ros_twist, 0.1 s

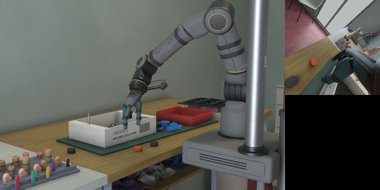R 330 252 85, 0 0 -100, -6 100 0, 37, tips 13 5 105, 12 74 105, 5 36 62. Base. Camera -517 1225 385, 63 -76 -15, -77 -63 -1

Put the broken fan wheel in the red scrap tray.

twist: {linear: {x: 0.212, y: -0.087, z: 0.062}, angular: {x: 0.03, y: 0.02, z: -0.34}}
gripper: {position: 0.038}
thumb: {thumb_x: 0.000, thumb_y: 0.000, thumb_z: 0.000}
index: {index_x: 0.000, index_y: 0.000, index_z: 0.000}
middle: {middle_x: 0.000, middle_y: 0.000, middle_z: 0.000}
cmd_vel: {linear: {x: 0.000, y: 0.000}, angular: {z: 0.00}}
